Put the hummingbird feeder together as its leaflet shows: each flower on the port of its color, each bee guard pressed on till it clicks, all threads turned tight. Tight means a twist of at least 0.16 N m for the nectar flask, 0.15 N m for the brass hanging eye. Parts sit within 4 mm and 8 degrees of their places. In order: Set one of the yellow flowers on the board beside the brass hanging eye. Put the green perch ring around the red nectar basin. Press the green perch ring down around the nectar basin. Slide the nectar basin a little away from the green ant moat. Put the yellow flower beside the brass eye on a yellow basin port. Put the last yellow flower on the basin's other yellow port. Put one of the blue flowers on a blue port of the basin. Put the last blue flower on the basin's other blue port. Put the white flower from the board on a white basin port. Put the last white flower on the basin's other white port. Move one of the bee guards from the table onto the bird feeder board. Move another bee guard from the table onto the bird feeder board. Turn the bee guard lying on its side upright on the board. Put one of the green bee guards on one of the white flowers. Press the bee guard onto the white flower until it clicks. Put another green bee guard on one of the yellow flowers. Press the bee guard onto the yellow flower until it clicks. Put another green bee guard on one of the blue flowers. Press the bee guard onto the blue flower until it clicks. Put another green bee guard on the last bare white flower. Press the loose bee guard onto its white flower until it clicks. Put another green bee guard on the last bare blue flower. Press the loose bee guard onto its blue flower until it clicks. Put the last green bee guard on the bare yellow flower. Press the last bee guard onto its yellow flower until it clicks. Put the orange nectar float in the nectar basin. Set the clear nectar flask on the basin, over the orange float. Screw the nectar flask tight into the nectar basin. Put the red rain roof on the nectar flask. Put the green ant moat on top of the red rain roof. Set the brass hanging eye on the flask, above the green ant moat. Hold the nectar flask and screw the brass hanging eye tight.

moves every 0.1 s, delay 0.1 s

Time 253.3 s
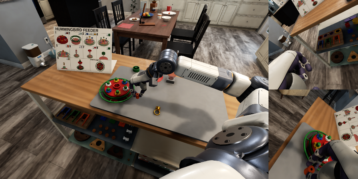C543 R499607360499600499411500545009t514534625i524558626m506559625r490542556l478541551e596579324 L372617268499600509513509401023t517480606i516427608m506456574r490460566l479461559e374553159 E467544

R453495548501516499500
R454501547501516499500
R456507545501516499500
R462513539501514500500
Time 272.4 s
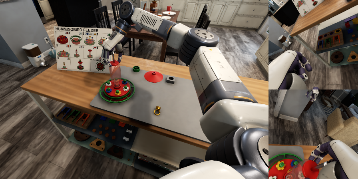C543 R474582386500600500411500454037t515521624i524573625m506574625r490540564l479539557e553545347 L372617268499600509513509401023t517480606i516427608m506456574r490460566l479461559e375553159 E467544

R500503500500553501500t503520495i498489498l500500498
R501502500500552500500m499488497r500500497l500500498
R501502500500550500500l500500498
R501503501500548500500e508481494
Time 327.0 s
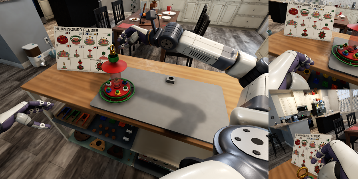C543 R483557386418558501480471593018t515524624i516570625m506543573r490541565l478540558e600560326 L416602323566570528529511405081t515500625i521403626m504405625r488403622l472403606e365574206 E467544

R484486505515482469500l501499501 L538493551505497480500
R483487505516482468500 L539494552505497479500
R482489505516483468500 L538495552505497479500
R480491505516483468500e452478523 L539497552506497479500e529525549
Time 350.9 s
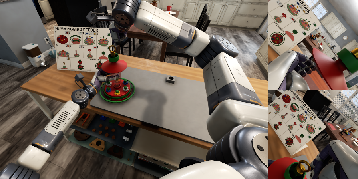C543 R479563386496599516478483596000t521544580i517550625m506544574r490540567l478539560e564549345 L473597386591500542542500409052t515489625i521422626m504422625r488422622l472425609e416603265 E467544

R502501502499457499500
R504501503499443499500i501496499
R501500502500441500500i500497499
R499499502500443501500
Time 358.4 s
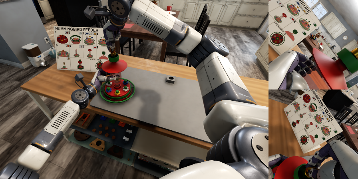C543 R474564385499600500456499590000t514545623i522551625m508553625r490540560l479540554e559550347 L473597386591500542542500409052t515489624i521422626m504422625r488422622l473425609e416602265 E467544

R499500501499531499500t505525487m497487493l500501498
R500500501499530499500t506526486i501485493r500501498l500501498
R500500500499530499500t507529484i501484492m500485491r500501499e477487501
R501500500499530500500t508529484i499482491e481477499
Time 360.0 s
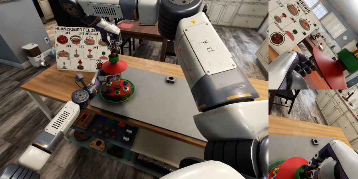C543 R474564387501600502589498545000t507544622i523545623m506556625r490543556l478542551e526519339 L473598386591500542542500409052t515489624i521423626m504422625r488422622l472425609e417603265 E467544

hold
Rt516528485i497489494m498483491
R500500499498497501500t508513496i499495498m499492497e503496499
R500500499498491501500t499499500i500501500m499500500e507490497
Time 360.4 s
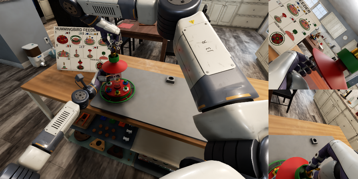C543 R474564386501600501590498544000t509544622i523546623m509555625r490543556l478542551e526519339 L473598386591500542542500409052t515489624i521422626m504422625r488422622l472425609e417603265 E467544

R500500500498487501500t498497500i499502500m497503500e510485495
R500500499498486501500t499496500i500503500m499505500e511485495
R500500499499486501500t503486501i502518502m500514500r500498502l500499501
R499501499499485500500t506477502i501525501m500521499r500499504l500500503
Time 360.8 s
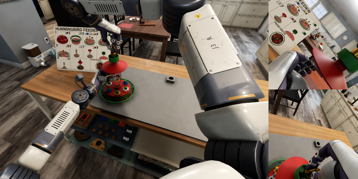C543 R474564386500600501583499556000t507541622i522549624m507559625r490543556l478542551e528514338 L473598386591500542542500409052t515489624i521423626m504422625r488422622l472425609e417603265 E467544

R499502500499485500500t506482501i500523500m499517499r500497505l500499503
R499500500500486500500t505489501i500512500m499506500r500499506l501498506e512495499
R500491501500490500500
R500480500m500497501r500501503l500500503
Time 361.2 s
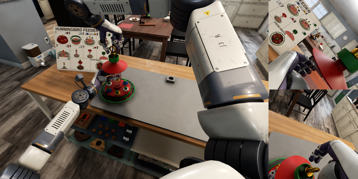C543 R474564386500600500570500571040t513521624i523574625m506578625r490540561l478540555e533513338 L473598386591500542542500409052t515489624i521422626m504422625r488422622l472425609e417603265 E467544

R499472501m500498500r500500502l500500502
R499470500r500500502
R499478500
R500489500l501500501
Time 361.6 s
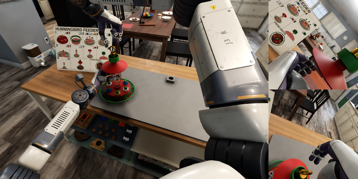C543 R474555386500600500567500574040t514519624i524575625m506575625r490540565l478539559e534509336 L473598386591500542542500409052t515489624i521422626m504422625r488422622l472425609e417603265 E467544

hold
Lt495476496m501507498l501502500
hold
R502498498 L499503500t497485498i500508498m500504499r500502500l501501500
R510491488 L499502500t499496500i500502500m500501500r500501500l499500500
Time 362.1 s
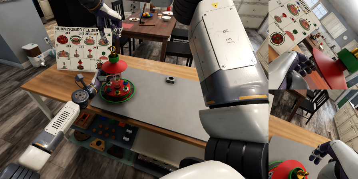C543 R474552386500600500567500574040t514519624i524574625m506574625r490540566l479539560e533508335 L473598386591500542542500409052t515489624i521422626m504422625r488422622l473425609e417603265 E467544

R519483476e526485492 L499501500t500501500i500498500m499498500r500498500l499498500
R530482462e538475484 L499500499t500503500i500496500m500496500r500496500l499496500
R534487455e543476483 L500499499t499505500i500492500m500492500r500491500l500491500
R533497457e541486487 L500498500t499512500i500486500m500487500r500487500l500483498
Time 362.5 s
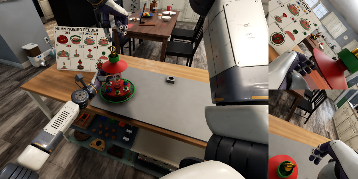C543 R482546375500600500567500574040t514519624i524574625m506574625r490540566l479539560e542503332 L473598385591500542542500409058t516492625i521420625m504419625r488419622l472422609e416602265 E467544

R526504467e532496493 L497497499t499508500i500489500m500490500
R514506482499500500500 L485499494t500503500l500491499
R504503494 L472499488
L462501483
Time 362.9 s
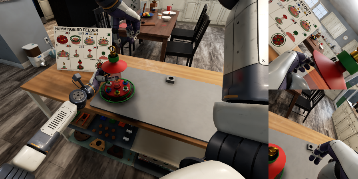C544 R490547364500600501567500574040t514519624i524574625m506574625r490540566l479539560e554499328 L470597384591500542542500409077t515500625i521407626m504408625r488407622l472406607e413602264 E467544

L458498483
L450493487
L446487488
L451484476
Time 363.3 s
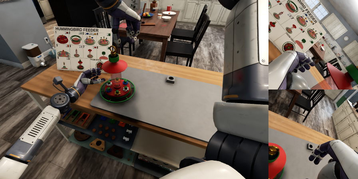C543 R490547364500600500567500574040t514519624i524574625m506574625r490540566l479539560e554500328 L450594378591500542542500409077t515499625i521407626m504408625r488407622l472406607e402603255 E467544

L468484461
L500490451
L527496450
L540502456e459450487
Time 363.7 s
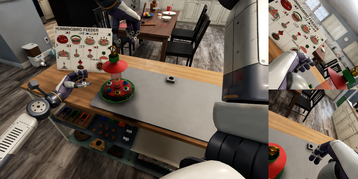C543 R490547364500600500567500574040t514519624i524574625m506574625r490540566l479539560e555500328 L444590364591500542542500409077t515499625i521407626m504408625r488407622l472406607e391600245 E467544

L535504466e471448500
L521505480e487469504
L509503492e496490501
hold
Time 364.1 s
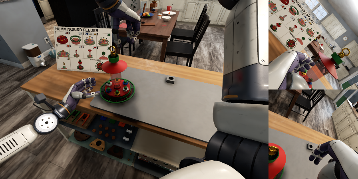C543 R490547364500600500567500574040t514519624i524574625m506574625r490540566l479539560e554500328 L455592352591500542542500409077t515499625i521407626m504408625r488407622l472406607e378583242 E467544

hold
hold
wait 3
R500499500
hold
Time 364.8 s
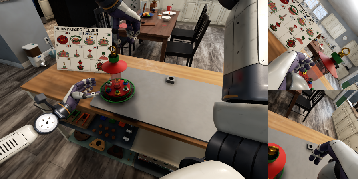C543 R490547364500600500567500574040t514519624i524574625m506574625r490540566l479539560e555500328 L455592352591500542542500409077t515499625i521407626m504408625r488407622l472406607e378583242 E467544

hold
hold
hold
hold
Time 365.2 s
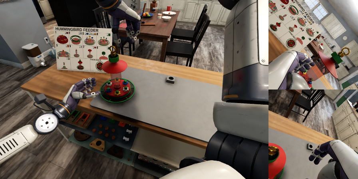C543 R490547364500600500567500574040t514519624i524574625m506574625r490540566l479539560e555499328 L455592352591500542542500409077t515499625i521407626m504408625r488407622l472406607e378583242 E467544

hold
hold
hold
hold
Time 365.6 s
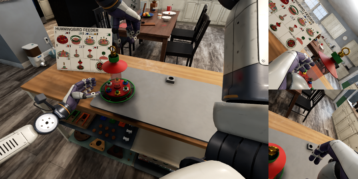C543 R490547364500600500567500574040t514519624i524574625m506574625r490540566l479539560e555499328 L455592352591500542542500409077t515499625i521407626m504408625r488407622l472406607e378583242 E467544

done
